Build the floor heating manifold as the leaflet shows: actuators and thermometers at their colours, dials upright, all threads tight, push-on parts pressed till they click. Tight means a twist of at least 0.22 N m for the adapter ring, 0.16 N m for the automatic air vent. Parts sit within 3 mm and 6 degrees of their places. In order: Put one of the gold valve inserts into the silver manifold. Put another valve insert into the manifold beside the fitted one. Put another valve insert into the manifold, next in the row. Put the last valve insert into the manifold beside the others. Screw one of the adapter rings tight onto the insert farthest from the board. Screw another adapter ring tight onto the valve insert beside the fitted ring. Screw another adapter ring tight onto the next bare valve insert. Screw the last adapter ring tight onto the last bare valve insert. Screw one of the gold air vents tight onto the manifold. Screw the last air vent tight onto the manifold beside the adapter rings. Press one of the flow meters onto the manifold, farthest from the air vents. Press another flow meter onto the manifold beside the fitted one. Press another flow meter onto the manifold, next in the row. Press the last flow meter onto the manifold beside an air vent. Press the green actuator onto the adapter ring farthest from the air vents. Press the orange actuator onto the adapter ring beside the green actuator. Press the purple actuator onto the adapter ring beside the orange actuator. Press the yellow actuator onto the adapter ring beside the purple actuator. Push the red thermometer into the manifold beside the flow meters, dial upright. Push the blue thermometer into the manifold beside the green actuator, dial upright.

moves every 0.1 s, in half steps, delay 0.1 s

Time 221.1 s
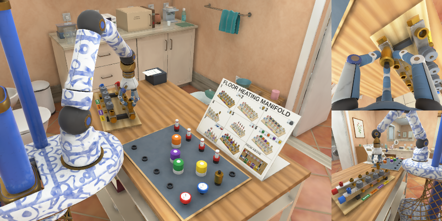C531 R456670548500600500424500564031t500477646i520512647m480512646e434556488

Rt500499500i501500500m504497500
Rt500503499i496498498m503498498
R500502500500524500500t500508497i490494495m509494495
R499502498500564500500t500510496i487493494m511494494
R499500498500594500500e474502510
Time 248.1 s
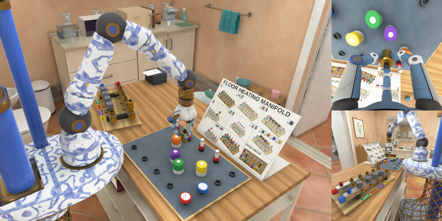C531 R519665475501600500466501594026t500479646i517510646m481511646e456552461

R414492568501450502500
R416492566500450500500
R416492566500450500500
R415492564499450503500
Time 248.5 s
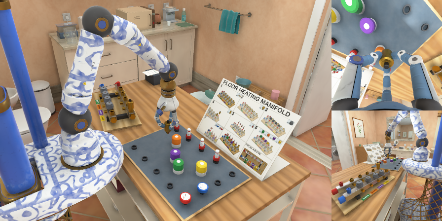C531 R501663490501600500434501575026t500479646i517510646m481511646e445548462

R414492562501450502500
R412492563501450502500
R412490561501450502500
R412492561501450502500
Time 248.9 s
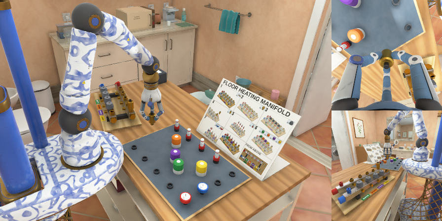C531 R483662504501600500411501546026t500479646i517510646m481511646e438546461

R413492558501450502500
R413492558501450502500
R411492559501450502500t500513494i485492492m515489492
R408492558501450502500
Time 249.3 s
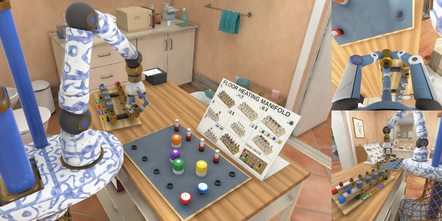C531 R465660517501600500400501510026t500479646i517510646m481511646e433545463

R410494557501450502500
R412494556501450502500
R416498555501458502500
R425506550501470502500
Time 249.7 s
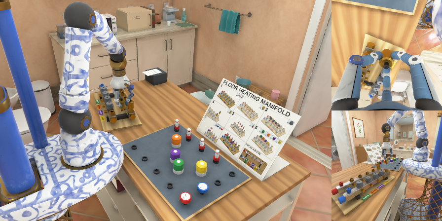C531 R445659530500600499404500472026t500479646i517510646m480511646e431546468

R445516536503484501500
R464522524
R483514511
R495504504
